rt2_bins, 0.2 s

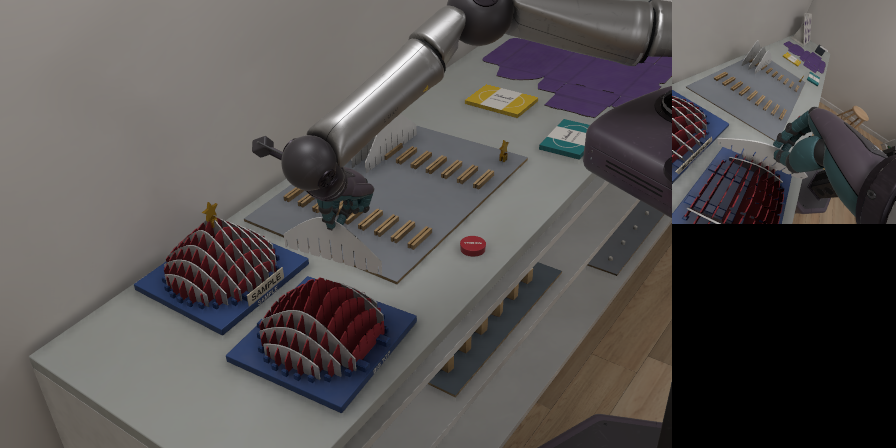R 338 515 225, 21 3 -98, 45 -89 7, 0, tips 16 38 125, 24 51 125, 6 52 126, -10 41 60, -21 40 55. Base. Camera -657 1034 997, 73 -38 -57, -51 -86 -7

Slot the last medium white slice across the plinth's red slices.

0 121 132 119 129 129 120 254 130 128 128 128 128 128 128 128 128 128 128 128 128 128 128 128 128 128
